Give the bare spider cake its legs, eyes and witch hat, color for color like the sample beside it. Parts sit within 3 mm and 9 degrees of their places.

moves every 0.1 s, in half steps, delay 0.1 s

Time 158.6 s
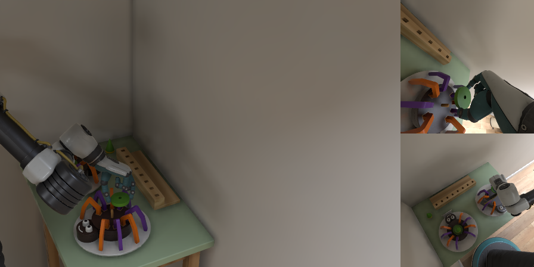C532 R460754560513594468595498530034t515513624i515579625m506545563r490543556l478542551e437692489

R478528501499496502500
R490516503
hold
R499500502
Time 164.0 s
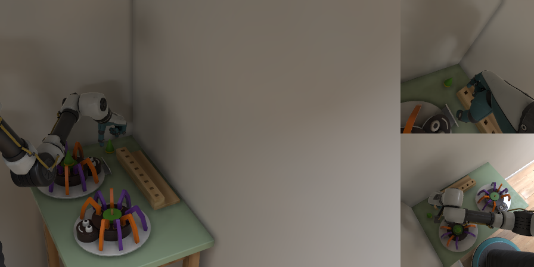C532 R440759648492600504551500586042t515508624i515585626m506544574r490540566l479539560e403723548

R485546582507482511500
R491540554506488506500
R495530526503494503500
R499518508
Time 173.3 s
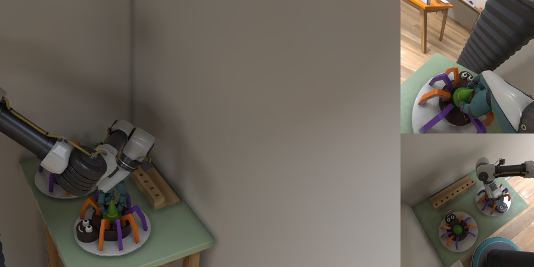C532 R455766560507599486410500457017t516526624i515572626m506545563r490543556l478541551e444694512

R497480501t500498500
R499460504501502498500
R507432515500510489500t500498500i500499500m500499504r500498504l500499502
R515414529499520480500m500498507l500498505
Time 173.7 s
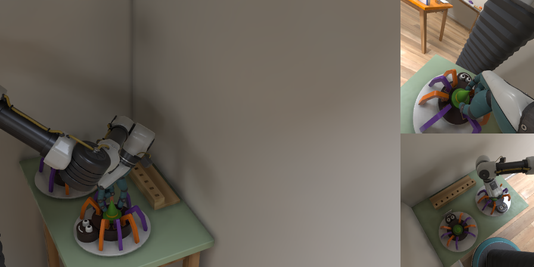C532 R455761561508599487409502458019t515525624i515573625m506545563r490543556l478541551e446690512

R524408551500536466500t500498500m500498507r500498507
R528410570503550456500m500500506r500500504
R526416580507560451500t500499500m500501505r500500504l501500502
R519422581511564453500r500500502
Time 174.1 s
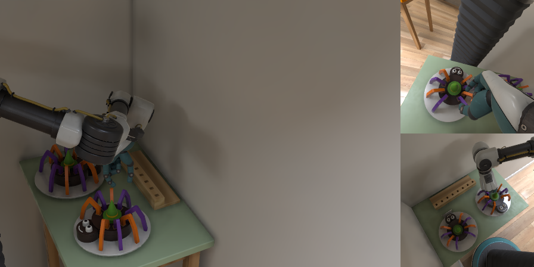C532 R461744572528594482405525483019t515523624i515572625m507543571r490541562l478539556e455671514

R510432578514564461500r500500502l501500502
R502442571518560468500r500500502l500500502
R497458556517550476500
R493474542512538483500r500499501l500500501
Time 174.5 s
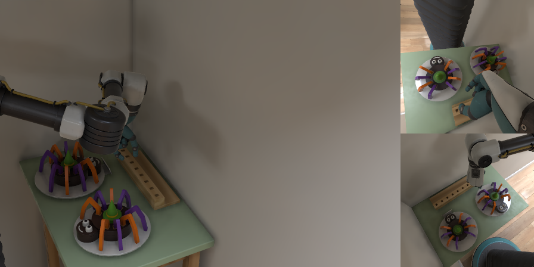C532 R464731586543587476416548526020t515522624i515572625m507543574r490541565l479539559e456666517

R492490527508524490500r500499501
R493498514506512496500
hold
hold
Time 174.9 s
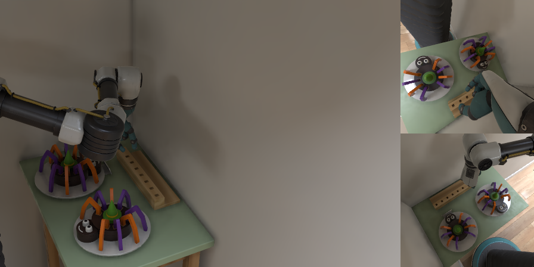C532 R463729591544586474424551541020t515522624i515572625m507543574r490540566l478539559e455670517

hold
R497498501
hold
hold
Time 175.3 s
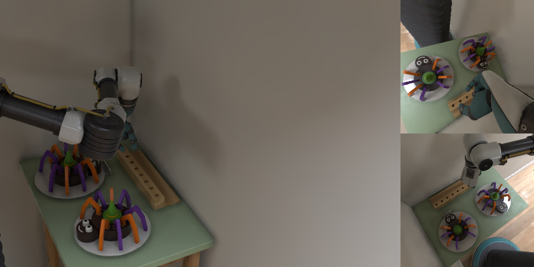C532 R463729591544586474424551541020t515522624i515572625m507543574r490540566l478539559e455670517

hold
hold
hold
hold
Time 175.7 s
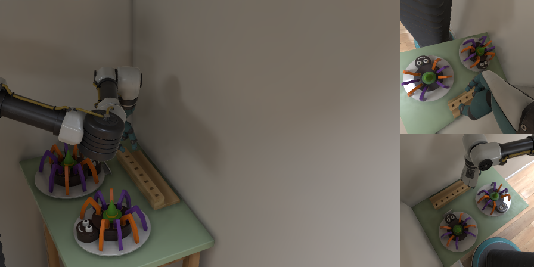C532 R463729591544586474424551540020t515522624i515572625m507543574r490540566l478539559e455671517

hold
hold
hold
hold
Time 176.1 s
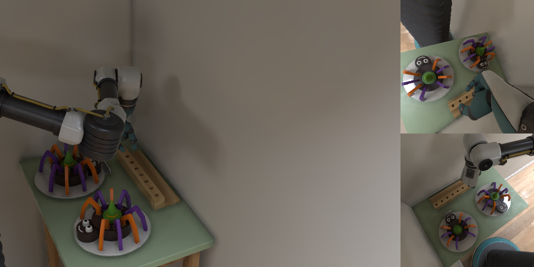C532 R463729591544586474424551540020t515522624i515572625m507543574r490540566l478539559e455671517

done
